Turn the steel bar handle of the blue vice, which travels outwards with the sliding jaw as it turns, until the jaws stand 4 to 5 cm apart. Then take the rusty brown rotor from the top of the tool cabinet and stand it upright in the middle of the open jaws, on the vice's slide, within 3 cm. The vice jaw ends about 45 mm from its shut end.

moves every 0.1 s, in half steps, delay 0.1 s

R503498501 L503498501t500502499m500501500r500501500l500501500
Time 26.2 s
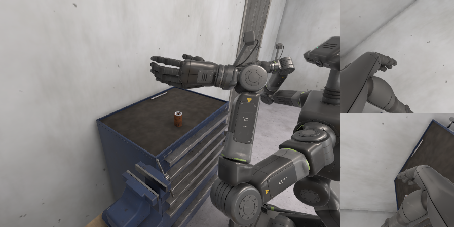C530 R592559470416485447446534577096t515488623i521606624m504606625r487607622l472604602e665620518 L502530381437489577577504564096t515512623i521394624m504394625r487393622l472396602e541604322

Lt499511495m500515501r500510502l500510505
Lt498517492m500516501r499516503l497514506
Lt498516492m499513502r497516503l496514506
Lm499516499r497516501l497515504
Lm500516498r498516500l498515503
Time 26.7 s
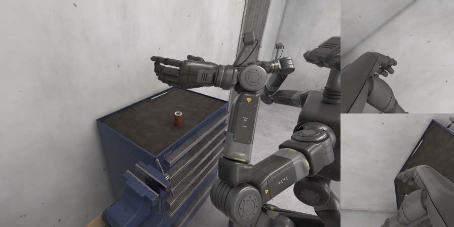C530 R592559470416485447446534577096t515488623i521606624m504606625r487607622l472604602e665620518 L502530381437489577577504564096t513529615i521394624m503412627r485411625l468412609e541604322

Lm501516498r500516499l499515502
Lm501515496r501516498l501514501
Lm501515495r502515497l503513500
Lm501514494r502515496l505513499
Lm501513493r502514495l505512498
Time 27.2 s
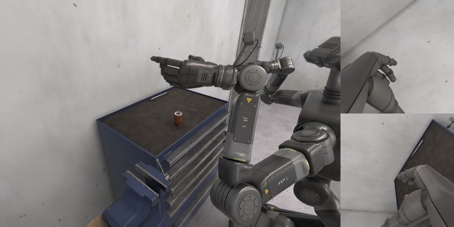C530 R592559470416485447446534577096t515488623i521606624m504606625r487607622l472604602e665620518 L502530381437489577577504564096t513530615i521394624m504435621r486434622l469433611e541604322

Lm500513493r502514494l505512497
Lm500512492r502513493l505512496
Lm500511491r502513493l505512495
Lm500511491r502512492l504511495
Lm500510490r502511491l504511494
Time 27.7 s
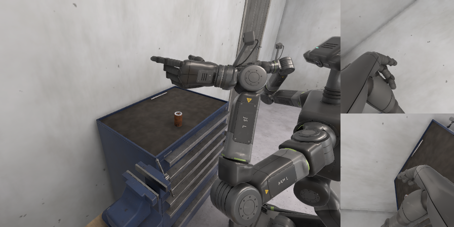C530 R592559470416485447446534577096t515488623i521606624m504606625r487607622l472604602e665620518 L502530381437489577577504564090t513530615i521394624m505456608r489457611l478454605e541604322

L505496502m500509490r502511490l504510493
L507494501m500508489r501510490l505510492
Lm500507489r501509489l504509492
Lm500506489r501508489l504507492
Lm501506489r501507489
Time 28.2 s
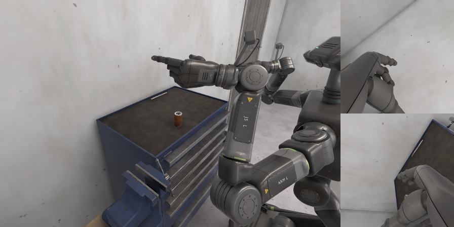C530 R592559470416485447446534577096t515488623i521606624m504606625r487607622l472604602e665620518 L502530381437489577577504564084t513530615i521394624m505469591r492473595l481469594e541603322

Lm501503490r501505490l503503495
L502498504m500501492r500503492l503502495
L495508516496494502500m500499494r500501494l503501496
L488522532491488505500m500499495r500500495l503500496
L483536552484482509500m500498496r500499495l503500496
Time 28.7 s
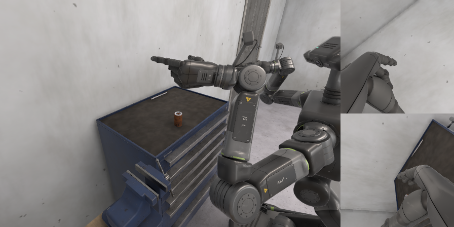C530 R592559470416485447446534577096t515488623i521606624m504606625r487607622l472604602e665620518 L501531383435490575575506566082t513530615i521394624m505471579r492477584l482473587e541604323

L482546569481476510500m500498496r500499495l502500496
L494550581478476514500m500498496r499499495l502500496
L507552589476478520500m500498496r499499495l502500496
L523550592474480523500m500498496r499499495l502500496e484522559
L535550590475482525500m500497496r500498496l502499496e488522561
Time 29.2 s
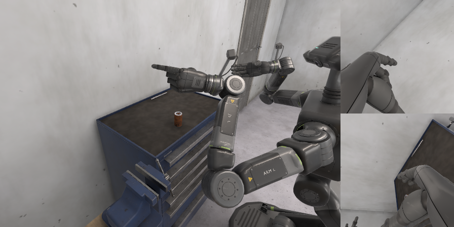C530 R592559471416485447446534577096t515488623i521606624m504606625r487607622l472604602e665620518 L499545403422494562558530576084t513530615i521394624m506468572r492475576l482473580e536609337

L548550585475484525500m500497497r500498496l502499496e489524560
L558556582474484523500m500497497r499498496l502499496e491528564
L560560570472482520500m500497497r499498496l502499495e496526559
L562562555470480516500m500497497r499498496l502499495e502536558
L552564533471478509500m500497497r499498496l502499495e510552552
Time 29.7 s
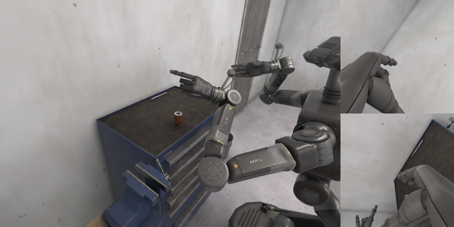C530 R592559471416485447446534577096t515488623i521606624m504606625r487607622l472604602e665620518 L511558421415492552540555574086t513530615i521394624m506463567r492473570l482473574e534614350

L542566514471476502500m500497497r499497497l502499495e517564545
L525562496475474495500r499497497l502499496e522564533
L515560485475472491500m500499499r500497497l501499496e526564522
L506558478474472489500r500497497l501499496e528562514
L502558474475474486500r499497497l501499496e531562506
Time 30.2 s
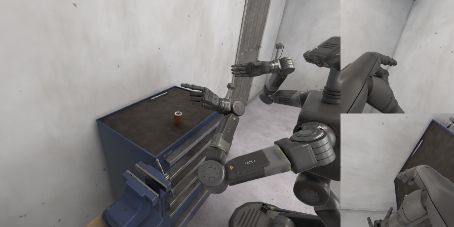C530 R592559471416485447446534577096t515488623i521606624m504606625r487607622l472604602e665620518 L518577421405506531525572564088t513530614i521394624m506460564r491468563l482471567e540632360

L497556470474474485500r499497497l501498496e534560500
L496556468475476484500r499497497l501498496e538560498
L497554465475476484500r499497498e540558494
L496556463474476482500l500498497e545560494
L496554463473476483500r500498499l500498497e548556492
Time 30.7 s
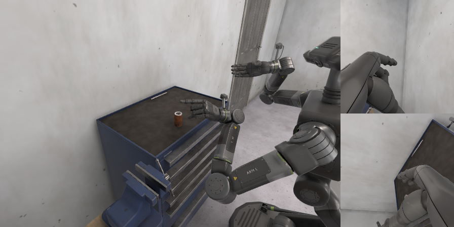C530 R592559471416485447446534577096t515488623i521606624m504606625r487607622l472604602e665620518 L517592412403524507524582552088t513530614i521394624m506460564r490463559l481469562e550647359

L497556461473478483500l500498497e549556490
L499556460474480482500l500498497e552554488
L498554458473480480500l500498497e556552490
L500554457473480480500l500498497e561550490
L501554456473480480500l500497497e565548490
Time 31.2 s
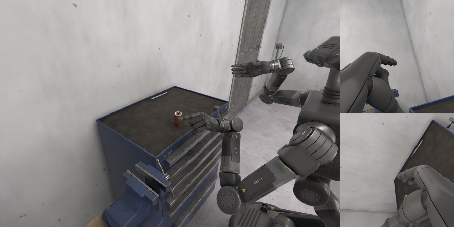C530 R592559471416485447446534577096t515488623i521606624m504606625r487607622l472604602e665620518 L516605402408537485529588538088t513530614i521394624m506460564r491462558l480466558e560658357

L504554457472482478500e569546490
L506552456472482478500l500498498e570542492
L508554455471482479500e575540491
L507552453471482479500l500499499e563530482
L509552454472484478500e543516470
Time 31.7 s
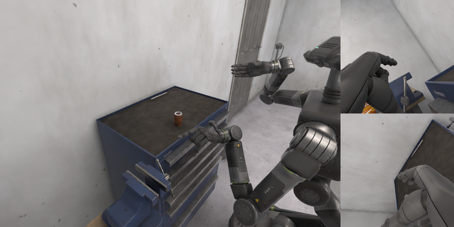C530 R592559471416485447446534577096t515488623i521606624m504606625r487607622l472604602e665620518 L517621389421547459542588520088t513530614i521394624m506460564r491462558l479463555e581670353

L511550453472484478500e532510462
L513550452472486477500e546514471
L515548451472486477500e552516474
L517546452472486477500e546510468
L517544452472486478500
